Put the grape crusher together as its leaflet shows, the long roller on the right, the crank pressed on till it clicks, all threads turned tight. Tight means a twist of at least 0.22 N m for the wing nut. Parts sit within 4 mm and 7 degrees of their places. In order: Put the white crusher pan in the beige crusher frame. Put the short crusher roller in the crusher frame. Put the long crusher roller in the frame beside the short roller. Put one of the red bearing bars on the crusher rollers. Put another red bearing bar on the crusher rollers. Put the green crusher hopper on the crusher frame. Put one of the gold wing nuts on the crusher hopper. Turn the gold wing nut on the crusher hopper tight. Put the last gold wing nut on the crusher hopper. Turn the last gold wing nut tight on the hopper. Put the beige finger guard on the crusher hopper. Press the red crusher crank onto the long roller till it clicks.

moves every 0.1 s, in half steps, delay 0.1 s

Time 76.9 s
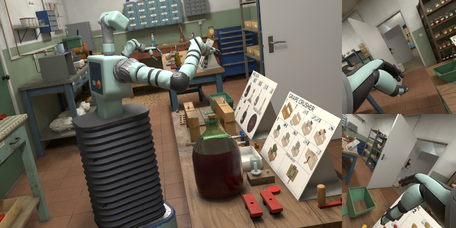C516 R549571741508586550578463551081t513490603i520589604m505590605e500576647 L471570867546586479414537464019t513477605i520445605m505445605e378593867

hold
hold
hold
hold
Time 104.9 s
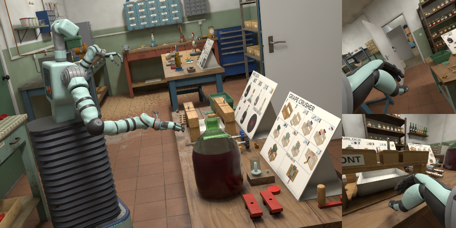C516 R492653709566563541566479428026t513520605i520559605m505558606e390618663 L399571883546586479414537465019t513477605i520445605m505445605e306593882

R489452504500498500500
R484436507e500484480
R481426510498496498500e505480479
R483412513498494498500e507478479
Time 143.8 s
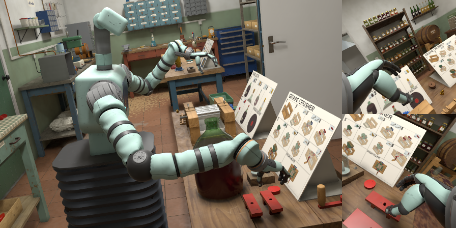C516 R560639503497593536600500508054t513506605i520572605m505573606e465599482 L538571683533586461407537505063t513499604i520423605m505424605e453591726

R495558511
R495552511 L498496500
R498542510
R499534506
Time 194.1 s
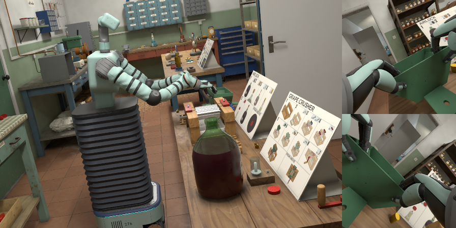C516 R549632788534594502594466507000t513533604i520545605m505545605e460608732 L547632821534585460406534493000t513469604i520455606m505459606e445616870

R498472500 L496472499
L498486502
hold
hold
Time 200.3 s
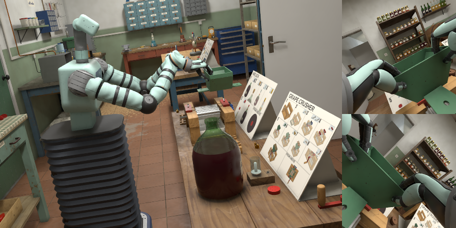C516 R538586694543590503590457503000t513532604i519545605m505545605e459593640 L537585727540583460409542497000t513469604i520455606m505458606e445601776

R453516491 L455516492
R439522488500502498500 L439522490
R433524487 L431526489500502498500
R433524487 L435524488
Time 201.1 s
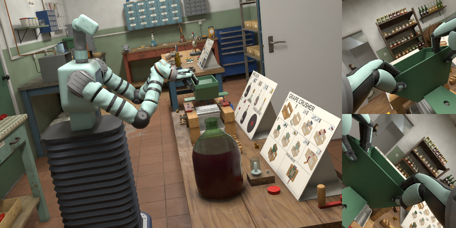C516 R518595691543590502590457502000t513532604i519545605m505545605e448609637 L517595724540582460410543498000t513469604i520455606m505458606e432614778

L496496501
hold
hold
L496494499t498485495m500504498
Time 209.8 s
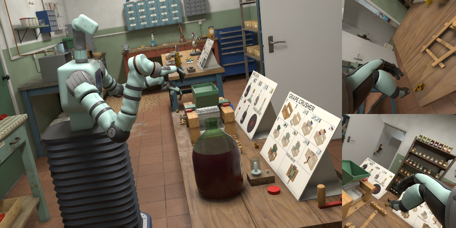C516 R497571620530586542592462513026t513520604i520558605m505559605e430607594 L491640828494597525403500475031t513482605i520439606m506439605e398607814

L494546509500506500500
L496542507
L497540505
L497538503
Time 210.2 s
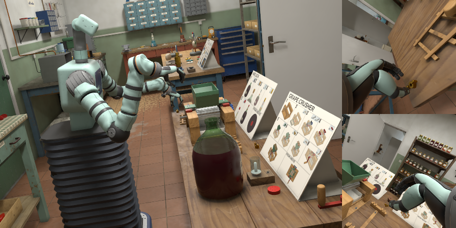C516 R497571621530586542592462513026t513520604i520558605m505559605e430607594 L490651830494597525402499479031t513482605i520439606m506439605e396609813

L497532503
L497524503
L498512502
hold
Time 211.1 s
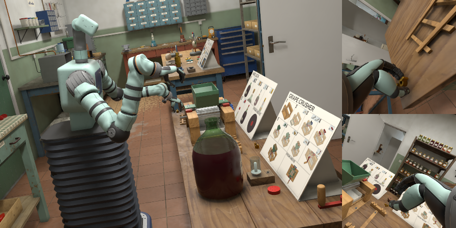C516 R497571621530586542592462513026t513520604i520558605m505559605e430607594 L490660832494597525402500479026t513480605i520442606m506441605e396611811

Lt500495500i500507500m500505500
Lt500496500i500507500m500505500
Lt500495500i500507499m500505500
Lt500495500i499508499m500505500
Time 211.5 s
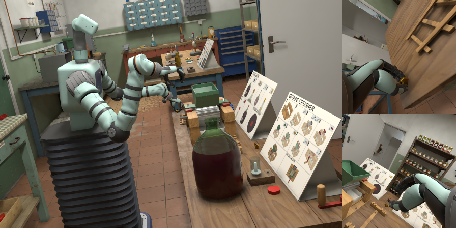C516 R497571621530586542592462513026t513520604i520558605m505559605e430607594 L490660832494597525402500479013t513474605i521450606m506447605e396611811

Lt500498499i499503499m500501499
Lt501494498i499503499m499502499
Lt501489496i499504498m499504498
Lt501487496i499506498
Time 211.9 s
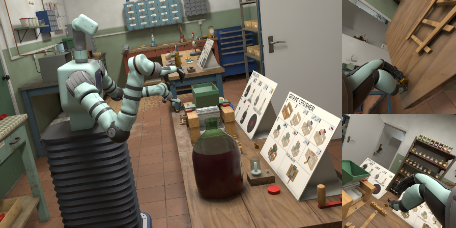C516 R497571621530586542592462513026t513520604i520558605m505559605e430607594 L490660832494597525402500479011t513474605i520453606m505449605e396611811

Lm500505498
Lm500506497
hold
L498492500
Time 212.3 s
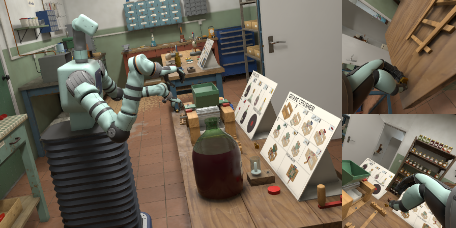C516 R497571621530586542592462513026t513520604i520558605m505559605e430607594 L490660832494597525402500479008t513472604i521454605m505448605e396611811

L498482500
L498470500
L498460500
L498450500
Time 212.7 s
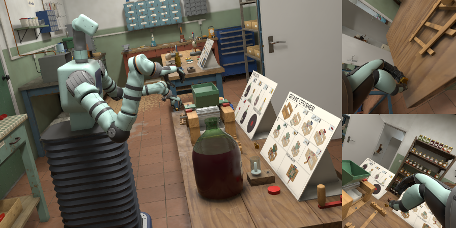C516 R497571621530586542592462513026t513520604i520558605m505559605e430607594 L490655831494597525402500479008t513472604i521454605m505449605e396610812

L498440500
L498444498
L498458500
L500474500
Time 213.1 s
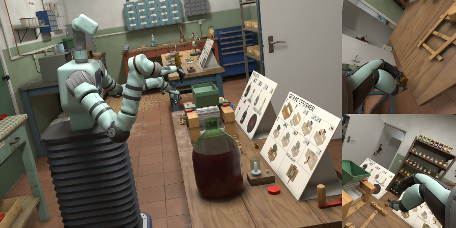C516 R497571621530586542592462513026t513520604i520558605m505559605e430607594 L490644831494597525402500479008t513472604i521454605m505449605e396607815

L500488500
L498494500
hold
hold
L493506484500510500500
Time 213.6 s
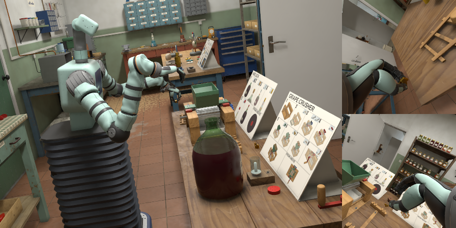C516 R497571621530586542592462513026t513520604i520558605m505559605e430607594 L490642831494597525402500479008t513472604i521454605m505449605e396606815

L487516466498522500500
L482518445496534501500
L478514423496546501500
L480502407496550501500
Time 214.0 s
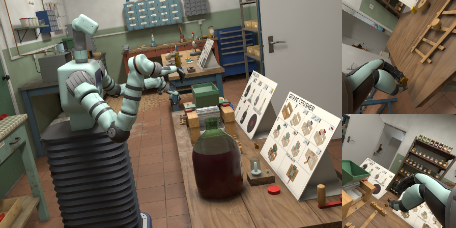C516 R497571621530586542592462513026t513520604i520558605m505559605e430607594 L488645824498597524400499495008t513472604i521454605m505449605e392607816

L484490398495548503500
L488476397493544503500
L492466398493540503500
L496458399495536503500e527496500
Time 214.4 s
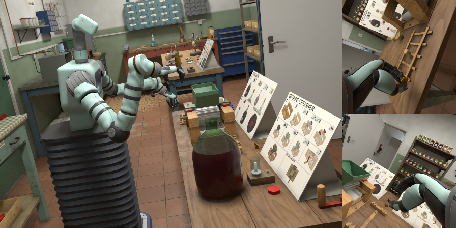C516 R497571621530586542592462513026t513520604i520558605m505559605e430607594 L484644803505598521405498531008t513472604i521454605m505449605e389605817

L500454402496532501500
L503452402496530501500
L505450403495528503500
L509448406496526501500
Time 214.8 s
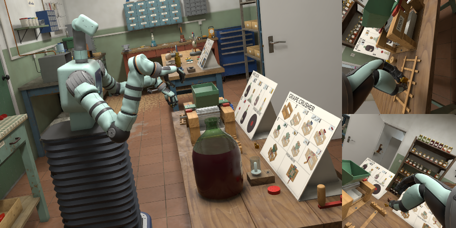C516 R497571621530586542592462513026t513520604i520558605m505559605e430607594 L484635780509598517416498554008t513472604i521454605m505449605e397604817

L513448407496524501500e570496479
L517450405496522501500e576496470
L519450404498520502500e582492465
L521452404498518502500
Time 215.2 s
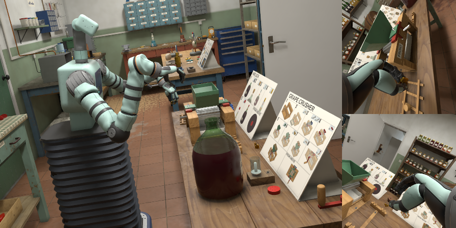C516 R497571621530586542592462513026t513520604i520558605m505559605e430607594 L487625759510599513427498568008t513472604i521454605m505449605e412602813

L523456405496516501500
L527460406496516499500
L531464407498516500500e574492435
L534470405498514500500
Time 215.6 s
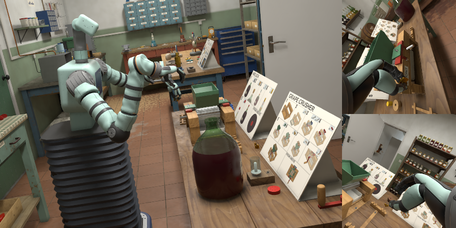C516 R497571620530586542592462513026t513520604i520558605m505559605e430607594 L493616738511599511437499577008t513472604i521454605m505449605e430599802

L536478404498512500500
L539484410498510500500
L538490420498508500500
L530496441
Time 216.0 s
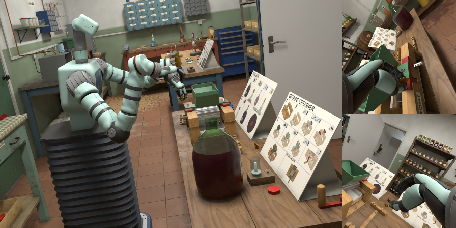C516 R497571620530586542592462513026t513520604i520558605m505559605e430607593 L501611716511599509444498583008t513472604i521454605m505449605e444596786

L521500462498502498500
L510500482
L501496496498502498500
L498496502
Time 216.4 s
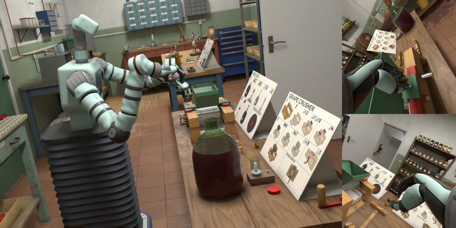C516 R497571620530586542592462513026t513520604i520558605m505559605e430607593 L507611706511599508446499584008t513472604i521454605m505449605e449594777

hold
hold
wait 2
L497498503
hold
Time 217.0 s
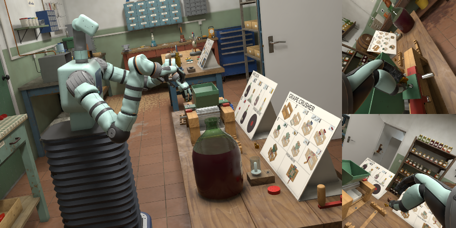C516 R497571620530586542592462513026t513520604i520558605m505559605e430607593 L507611706512599508447499585008t513472604i521454605m505449605e449594777

hold
hold
L497506505498498502500
L495516505495498505500
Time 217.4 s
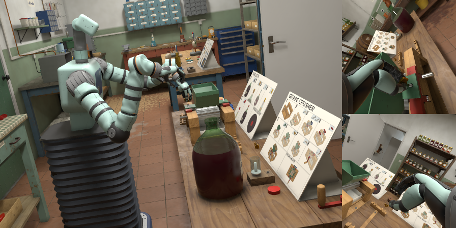C516 R497571620530586542592462513026t513520604i520558605m505559605e430607593 L507612706512599508447500585008t513472604i521454605m505449605e449594777

L495516503
L497514503
Le495510493
hold
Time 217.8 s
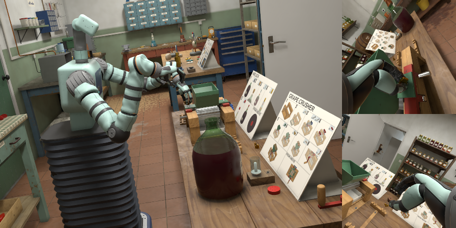C516 R497571620530586542592462513026t513520604i520558605m505559605e430607593 L506616707509599506446500584008t513472604i521454605m505449605e447597777

hold
hold
L497504503
L498510502
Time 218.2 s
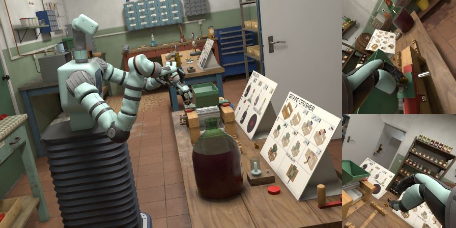C516 R497571620530586542592462513026t513520604i520558605m505559605e430607594 L506616707509599506446500584008t513472604i521454605m505449605e447598777

L498506502
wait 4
Lt500495499i499503499m500503499
Lt500501500i500501500m500501500
Li500499500m500499500
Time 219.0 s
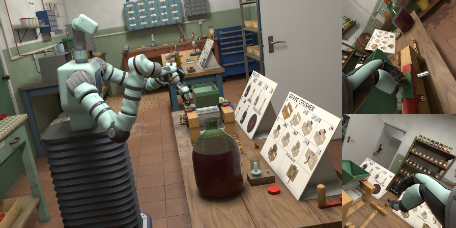C516 R497571620530586542592462513026t513520604i520558605m505559605e430607594 L506617707510599506446500584009t513472604i521454605m505448605e446598777

Lt500501500i500498500m500498500
Lt500502500i500497500m500498500
Lt500503500i500497500m500497500
Lt500507500i500488500m500493500
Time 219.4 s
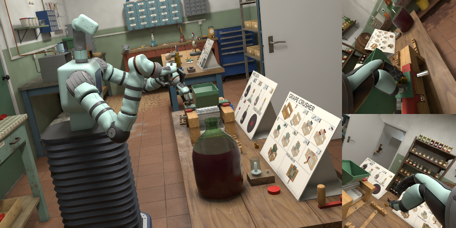C516 R497571620530586542592462513026t513520604i520558605m505559605e430607594 L506617707509599506446500584013t512474604i521452606m505446605e446598777

Lt500505500i500487499m500494500
Li499490499m500497500
Li499497500
Lm500501500
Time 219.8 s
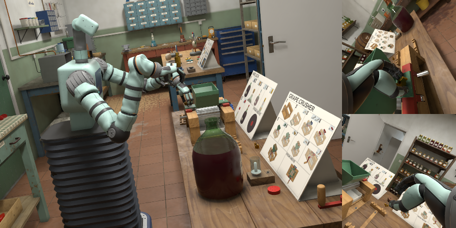C516 R497571620530586542592462513026t513520604i520558605m505559605e430607594 L506617707509599506446500584027t512480604i520440605m505440605e446598777

Li500502500
R498496502
Li500501500
hold
L498492502
L498482502
L498472502
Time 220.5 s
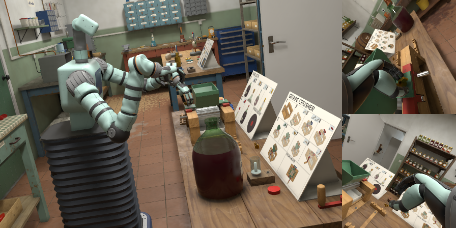C516 R497571620530586542592462513026t513520604i520558605m505559605e430607594 L506616707509599506446500584026t512480604i520441605m505441605e446598777

L498460502
L500458502
L498468502
L498480502
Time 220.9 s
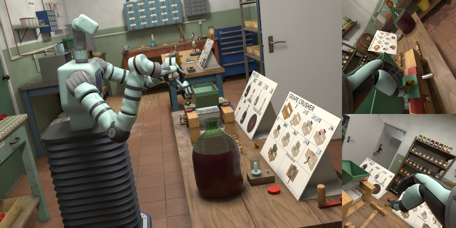C516 R497571620530586542592462513026t513520604i520558605m505559605e430607594 L506609707510599506446500584026t512480604i520442605m505441605e449594777

L498490502
hold
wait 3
Lt504498500i500496501
Lt524487498i501481500m500490502
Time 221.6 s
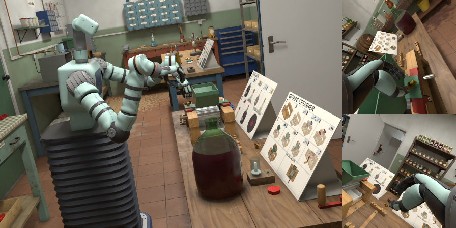C516 R497571620530586542592462513026t513520604i520558605m505559605e430607594 L506607707509599506446500584026t512480604i520441605m505441605e449593777

Lt540470487i502459492m500464502
Lt540455474i502451483m499448494
Lt519448463i501460480m498447483
Lt495457467i501476483
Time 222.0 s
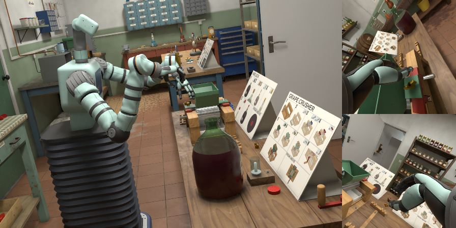C516 R497571620530586542592462513026t513520604i520558605m505559605e430607594 L506607707509599506446500584036t557448589i522397596m505401606e449593777

L499496504t487474480i500489490m497479485
Lt493491493i499498499m498489492
Lt498504503i494518514m497510505
Lt495517510i491546524m493550508
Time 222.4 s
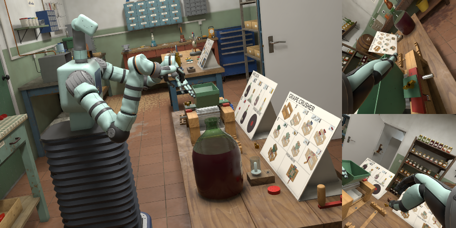C516 R497570620530586542592462513026t513520604i520558605m505559605e430607594 L506607707509599506447500585020t549415564i522382585m511383596e449593777

Lt486529510i493566519m494576485
Lt476538502i497561507m498566462
Lt476533495i500538498m503534460
Lt483522495
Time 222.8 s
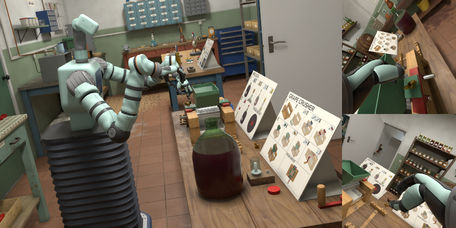C516 R498571620530586542592462513026t513520604i520558605m505559605e430607594 L506607707509599506446500584000t532445573i514449607m505460577e449593777

Lt490511496i501507498m500501493
Lt495503498i500502500m500500497
L498498500500506500500t498501498
L498498498500516498500t499501499
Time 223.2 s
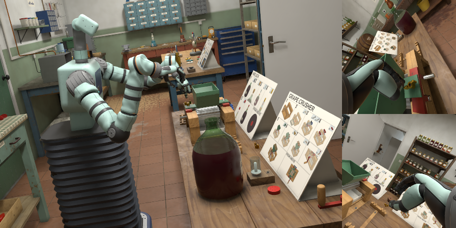C516 R497571620530586542592462513026t513520604i520558605m505559605e430607594 L506607707509599506447500585000t519462569i514460605m505463563e449593777

L498498498501526494500t499501499
L498500498499532494500
L497500495499532494500
L497500495501532494500i500501500
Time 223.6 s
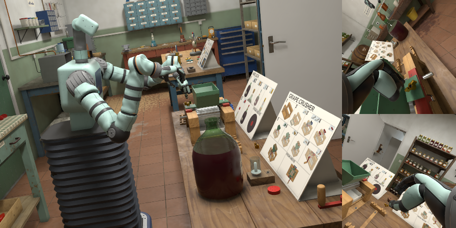C516 R497571620530586542592462513026t513520604i520558605m505559605e430607594 L507608706514599504465501594000t518463568i514459605m505463563e450593777

L499500496501534494500
L498500498499534494500
L498500498499532494500
L498500498501532494500e506502483
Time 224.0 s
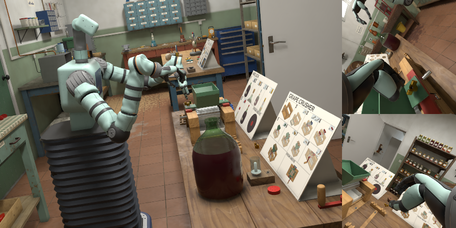C516 R497571620530586542592462513026t513520604i520558605m505559605e430607594 L507609705519598500491502600000t518463568i514460605m505463563e450593775

L497500497501532494500
L497500495501532494500
L499504496501532494500
L498512498501532494500
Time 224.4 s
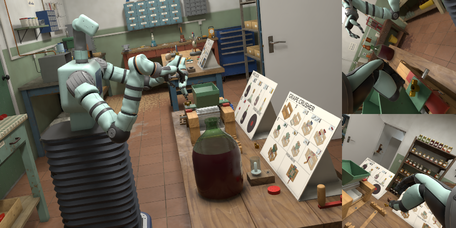C516 R497571620530586542592462513026t513520604i520558605m505559605e430607593 L507609703523597495516501599000t518463568i514460605m505463563e451592772

L498516500501524496500
L498522502500510498500
L493518503
L485508503500500500500
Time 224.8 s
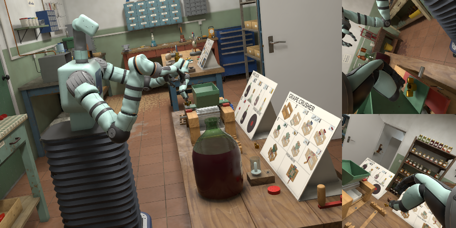C516 R497571620530586542592462513026t513520604i520558605m505559605e430607593 L507614703525597493530500595000t518463568i514460605m505463563e452593770

L480500508
L478496518
L482496527
L489498530
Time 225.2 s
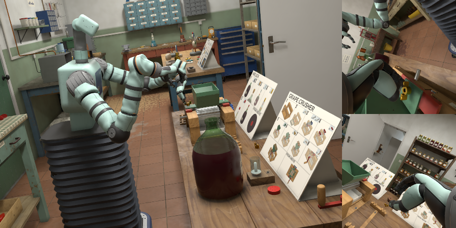C516 R497571620530586542592462513026t513520604i520558605m505559605e430607593 L503615705525597493530500595000t518463568i514459605m505463563e450595773

L499498531
L512498529
L521498523i501503499
L526498512i501504499
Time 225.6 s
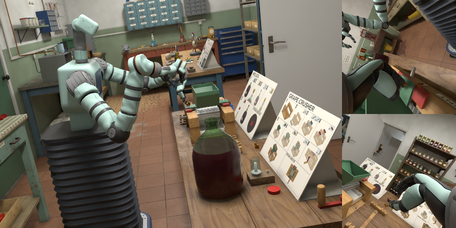C516 R497571620530586542592462513026t513520604i520558605m505559605e430607593 L505615711524597492530500595000t518463568i514457605m505463563e448595777

L529498500
L527496488i500504499
L517496477
L507496471
